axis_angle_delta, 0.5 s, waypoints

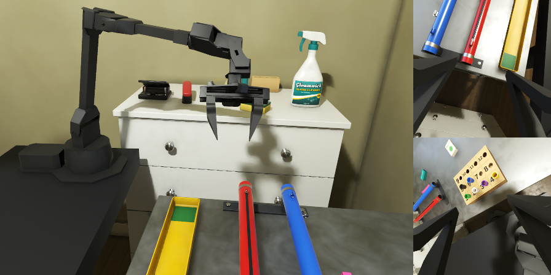R 227 -489 273, 51 17 -84, -33 -87 -37, 66. L 461 259 154, -1 -58 -81, -100 3 0, 66. Camera 403 -340 397, 0 92 -39, 100 1 3

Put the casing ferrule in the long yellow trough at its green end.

right position: 0.0 0.0 0.0
left position: 2.6 -3.3 -3.0; rotation: -0.11 0.03 -0.99 6.8
